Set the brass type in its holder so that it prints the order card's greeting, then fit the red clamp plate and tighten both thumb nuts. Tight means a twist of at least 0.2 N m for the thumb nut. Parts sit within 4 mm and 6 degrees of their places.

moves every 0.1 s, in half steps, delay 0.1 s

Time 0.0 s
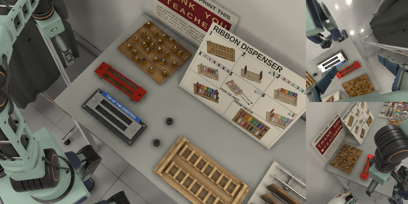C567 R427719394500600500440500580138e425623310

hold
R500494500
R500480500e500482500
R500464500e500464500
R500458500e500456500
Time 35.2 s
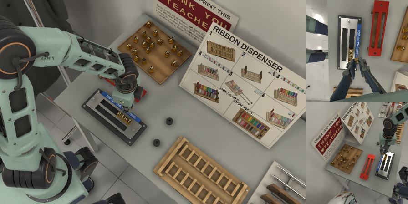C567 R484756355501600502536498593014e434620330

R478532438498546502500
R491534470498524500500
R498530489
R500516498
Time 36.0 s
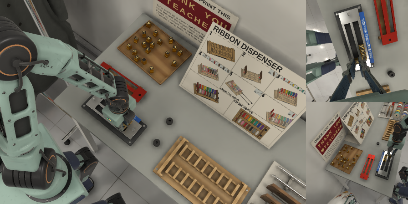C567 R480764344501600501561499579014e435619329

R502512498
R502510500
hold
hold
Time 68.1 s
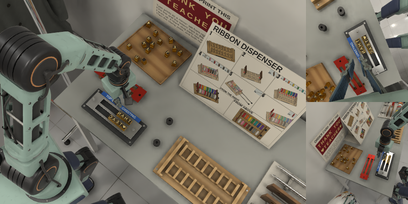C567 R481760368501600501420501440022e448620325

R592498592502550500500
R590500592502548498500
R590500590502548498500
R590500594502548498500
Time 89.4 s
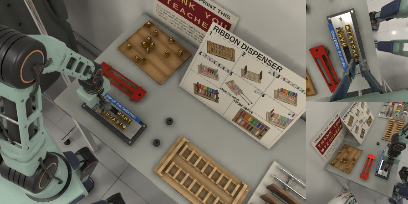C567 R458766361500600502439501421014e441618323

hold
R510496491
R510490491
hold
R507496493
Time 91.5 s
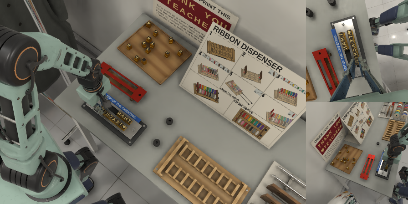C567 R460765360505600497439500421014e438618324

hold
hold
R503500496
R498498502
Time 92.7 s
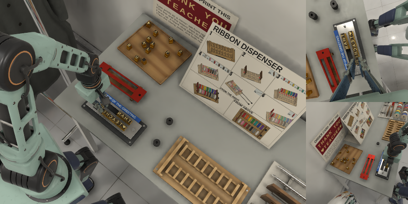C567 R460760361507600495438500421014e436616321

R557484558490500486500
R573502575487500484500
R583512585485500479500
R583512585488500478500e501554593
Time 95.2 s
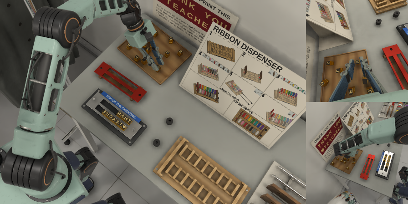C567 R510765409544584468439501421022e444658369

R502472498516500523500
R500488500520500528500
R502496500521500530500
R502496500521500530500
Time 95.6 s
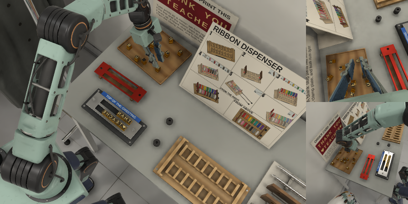C567 R510760409528594479438501421022e451649361

R502494500522500528500
R500496500522500528500e547482459
R500502500520500526500
R502512500517500521500
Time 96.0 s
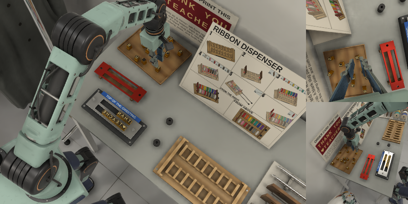C567 R511760409508600495438501421022e462644352

R500520498508500512500
R500524500
R498516502
hold
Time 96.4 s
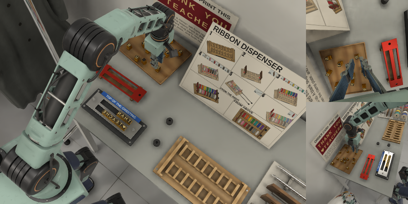C567 R511764409501600501438501421022e468645348

R500500498
hold
R502502500
R502514498
R500526498
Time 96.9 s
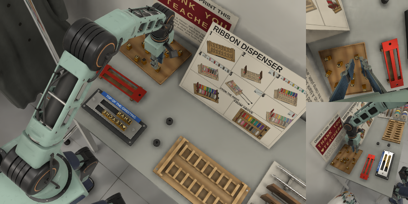C567 R511764409501600501438501421022e468645349

R500528498
R500520500
R500512500
R500504502500500500486
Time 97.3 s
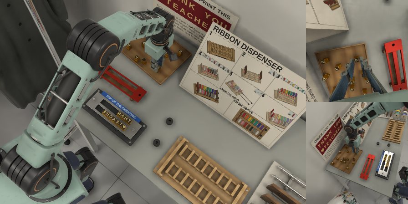C567 R511769409501600501438501421022e470647350

hold
R500500500
hold
R500498500
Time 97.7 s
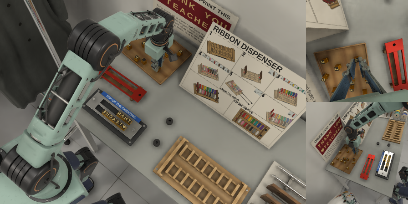C567 R511770409501600501438501421015e470648350

R500486500
R498468498
R489446490
R475434478
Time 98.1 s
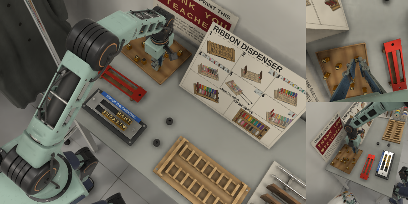C567 R511766409501600501438501421014e469646349

R449452455
R425480437
R417496427
R412498422
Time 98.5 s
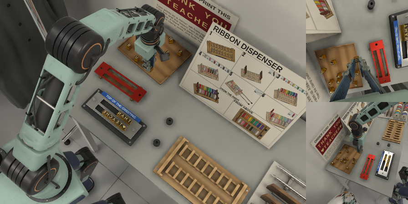C567 R501757400501600501438502421014e461634341

R410498420e447452453
R410498420e447458453
R412498422e451462451
R414498423
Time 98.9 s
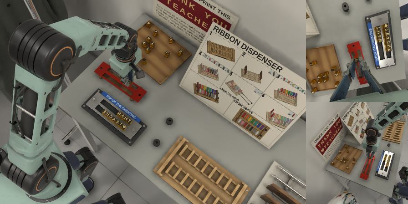C567 R481757383501600502438502421014e450623330

R415500425
R422506430
R438520445
R458534463
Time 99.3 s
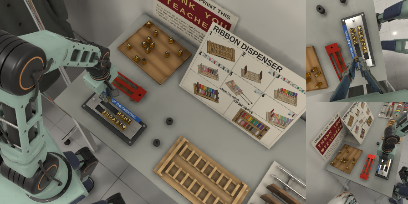C567 R462757367501600501438502421014e440616319

R481534483
R495526495
R500514500
R500504500
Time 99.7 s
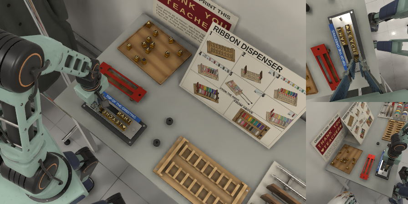C567 R457764362501600501438501421014e440617322

hold
hold
R502504500500498500500
R504508499
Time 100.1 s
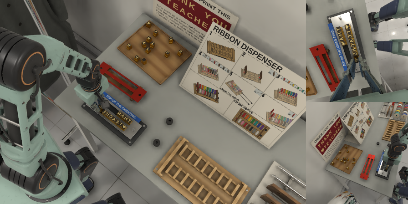C567 R456764362501600501438501421014e441617322

R502510498
R500510498
R500506500
hold
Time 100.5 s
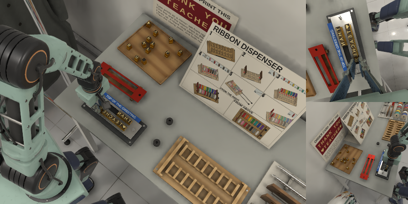C567 R457766362501600501439501421014e442618324

hold
R502504500
R502508498
R502508498
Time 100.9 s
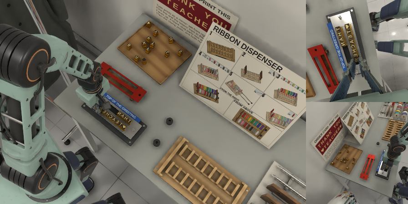C567 R457767362501600501439501421014e442619325

R502504498500502500510
R502502498500502500508
R500502500500500500500
hold
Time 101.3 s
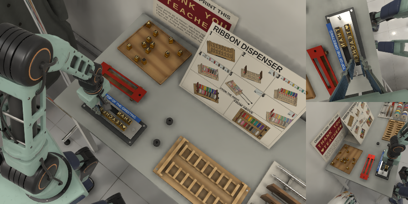C567 R458768362501600501438501421022e443619325

R500496500
R500482500
R501470504500498500500
R514466527500488500500
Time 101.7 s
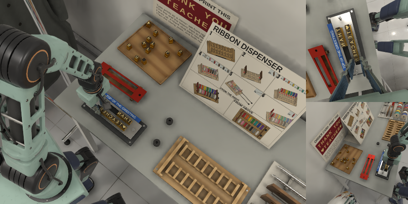C567 R457766362501600501439501421022e442618324

R528470553500478500500
R541482584500466500500
R548494601500458500500
R553498610500454500500
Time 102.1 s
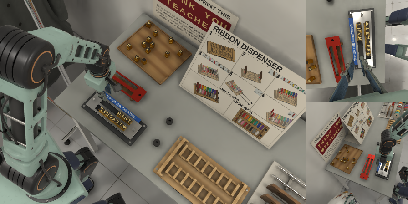C567 R464760375501600501456501410022e444619324

R556498613500454500500e539542559
R555498610502454498500
R554500612502454498500
R557498611502454498500
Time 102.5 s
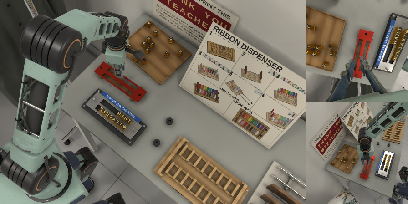C567 R477760399500600500490500401022e454628337

R555498610502454498500
R553498610502454500500
R551500606502456500500
R546508589502464498500
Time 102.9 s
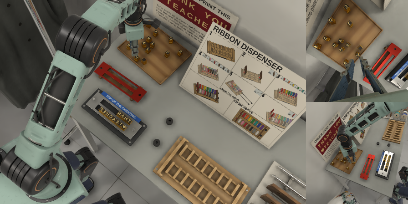C567 R489759423500600499525499403022e464643350

R535514573504470499500
R519520544504482499500
R507522517
R500514502
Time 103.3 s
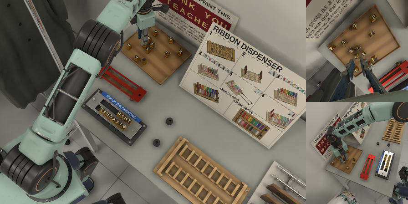C567 R496763436500600500542500409022e469658359

hold
hold
hold
R502506502500500500496
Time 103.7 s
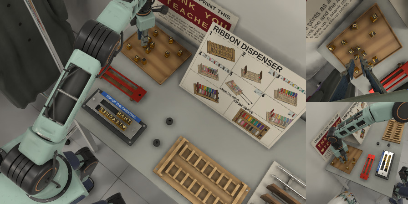C567 R495764436501600501542501409022e469659359

R502514502
R500520502500502500500
R500520502
R500518500
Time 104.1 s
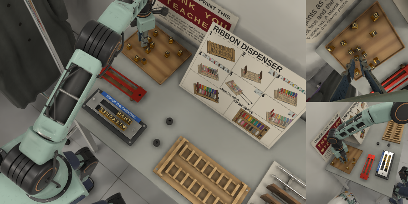C567 R496767436501600501541501409018e470660360

R500518500
R500512500
R500504500500500500490
R500500500
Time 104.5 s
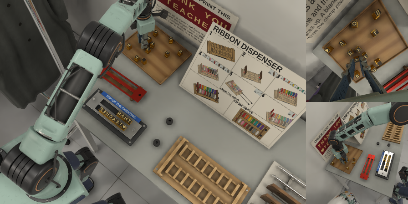C567 R496770436501600501541501409018e470662360

hold
hold
R500498500
R500484500
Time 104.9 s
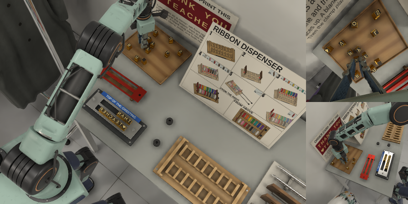C567 R496770436501600501541501409014e470662360

R498464498
R493442481500508500500
R487432457500518500500
R478452425500530500500e474414449
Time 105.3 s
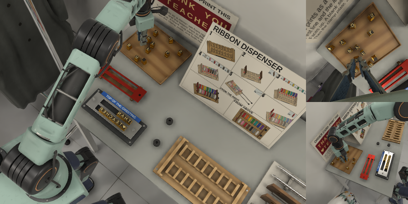C567 R495761433501600502537501407014e469657358

R468482397498540502500e469414444
R463498382498548502500
R463498378498550502500
R461498380498550502500
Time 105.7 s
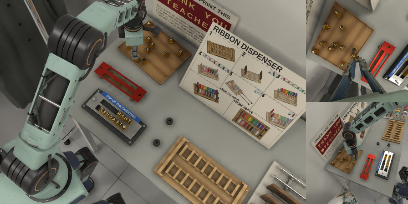C567 R487757411501600502507502400014e462638345

R462498378498550502500
R462498378498550502500
R463498378498550502500
R465498383498548502500
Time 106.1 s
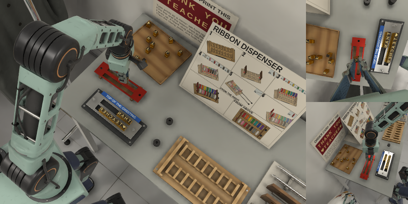C567 R479757385501600502470502405014e453624331

R466502387498546502500
R472518410498536502500
R478534436498526502500
R489536468496514501500
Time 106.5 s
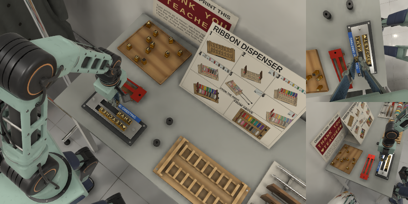C567 R472759363501600502442502419014e446617319

R496528489
R500516500
hold
R500500500
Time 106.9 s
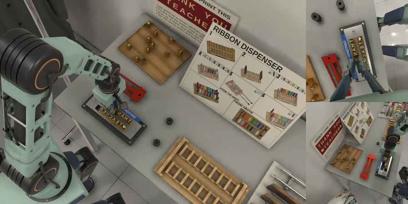C567 R471764361500600500439501421014e448619322

hold
hold
R502504498
R503508496
R502510498
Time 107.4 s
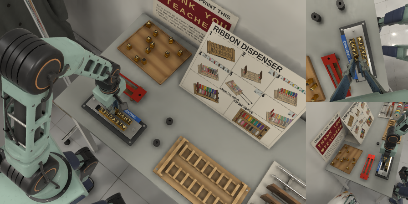C567 R471765360500600500439501421014e448619322

R500508500
R500504500
R500502500
hold
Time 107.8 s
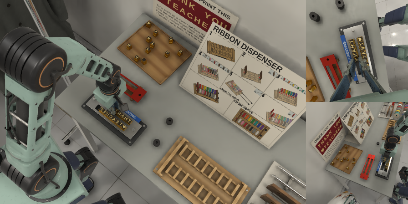C567 R471766360501600500439501421014e449620323

hold
R502504498
R502508498
R502506498
R500504498502502500510
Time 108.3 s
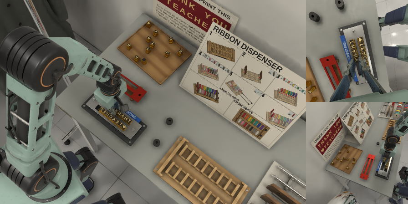C567 R471767360500600500439501421014e450620324

R500502500502502500504
R500500500500500500500
hold
hold
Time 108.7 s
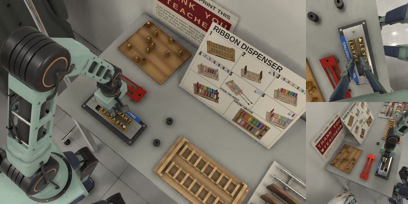C567 R472768360500600501438501421018e450620324

hold
R500496500
R500482500
R501470504500502500500
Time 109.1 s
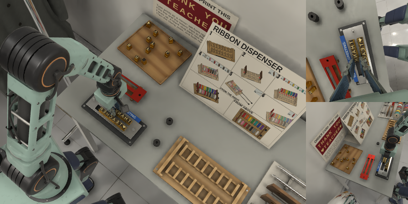C567 R472767360500600501438501421018e450620324

R511466522500518500500
R523470546500540500504
R536480577500564500500
R543494596500582500500e503528565
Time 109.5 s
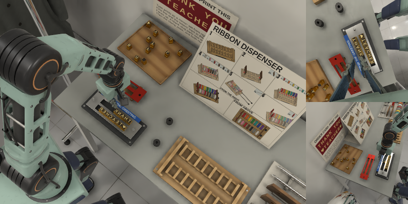C567 R475760367501600501423501436021e447618322

R547500605500590500500e503538578
R549500608500592500500e504544576
R549498606502592500500e504548574
R549498606502592500500
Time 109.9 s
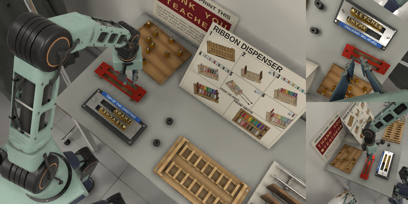C567 R486760390500600500400500498022e449626337

R549500606502590498500
R544502599502584498500
R537508583502572498500
R530516564502556500500
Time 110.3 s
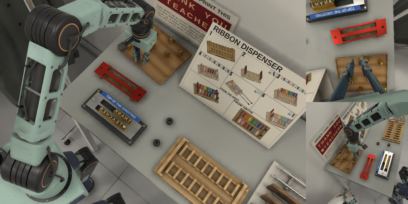C567 R496759411500600500419500559022e449639353

R518522536502532500500
R508522512502510498500
R500514500
hold
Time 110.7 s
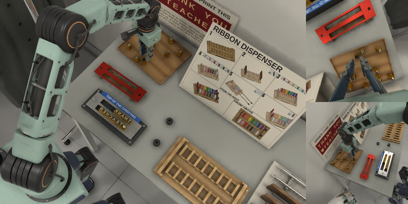C567 R499764418500600500433500574022e451648360

hold
hold
R502514502
R504528503
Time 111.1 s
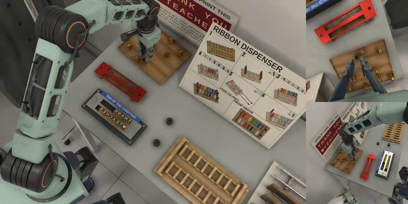C567 R499764418501600501433500574022e451647360

R504528503500502500500
R502520500
R500512500
R500506500500500500486
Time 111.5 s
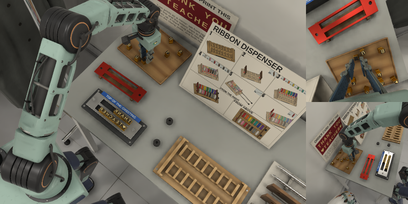C567 R499770418501600501433500575022e452650362

hold
hold
hold
R500496500
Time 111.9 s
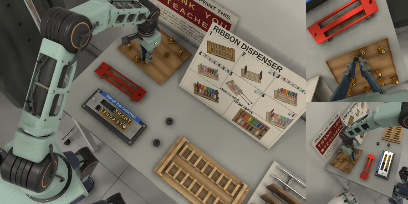C567 R499770418501600501433500575014e452651362

R500484500
R498466498500496500500
R490444484500484500500
R480432464500468500500
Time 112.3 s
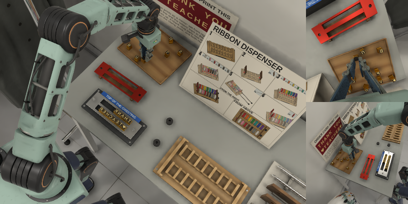C567 R499765418501600501431500573014e452649361

R462452435500442500500
R446480410498420500500
R438496396498406500500
R437496394498402500500e484440424
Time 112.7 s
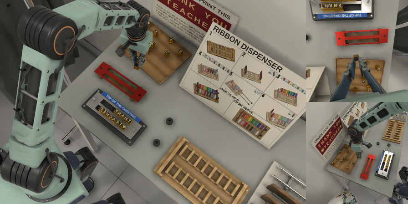C567 R490757402501600502405501532014e449634348

R438496394496402499500
R437498394496402501500
R438500394498404502500
R443504401498410500500
